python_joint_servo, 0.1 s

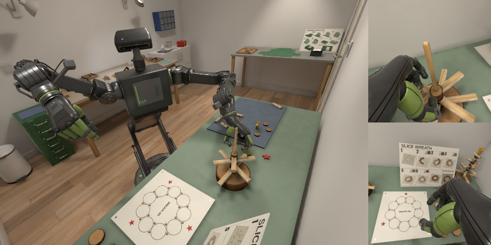R joints -20 130 29 87 139 -52 21, 521 -299 378, 1 43 -90, 100 0 1, 18, tips 15 23 124, 15 70 125, 6 43 75, -10 40 66, -21 39 60. L joints 87 41 -83 89 53 -65 94, 648 169 163, 23 -39 -89, -87 -50 -1, 24, tips 16 -19 106, 17 -74 108, 6 -43 74, -10 -41 66, -22 -39 59. Torso joints 319. Base. Camera 1044 -236 671, -76 35 -55, 47 88 -9
right.servo_j([-0.342, 2.265, 0.507, 1.514, 2.422, -0.911, 0.360])
right.gripper.move(0.018)
right.move_thumb(0.015, 0.023, 0.124)
right.move_index(0.015, 0.070, 0.125)
right.move_middle(0.006, 0.043, 0.075)
right.move_ring(-0.010, 0.040, 0.066)
right.move_little(-0.021, 0.039, 0.060)
left.servo_j([1.523, 0.708, -1.457, 1.553, 0.923, -1.130, 1.637])
left.gripper.move(0.024)
left.move_thumb(0.016, -0.019, 0.106)
left.move_index(0.017, -0.074, 0.108)
left.move_middle(0.006, -0.043, 0.074)
left.move_ring(-0.010, -0.041, 0.066)
left.move_little(-0.022, -0.039, 0.059)
torso.move(0.319)
base.move(0.000, 0.000, 0.000)

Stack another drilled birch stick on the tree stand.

right.servo_j([-0.343, 2.265, 0.507, 1.513, 2.422, -0.910, 0.360])
right.move_thumb(0.015, 0.024, 0.124)
left.servo_j([1.544, 0.736, -1.440, 1.574, 0.954, -1.153, 1.611])
left.move_index(0.016, -0.075, 0.108)
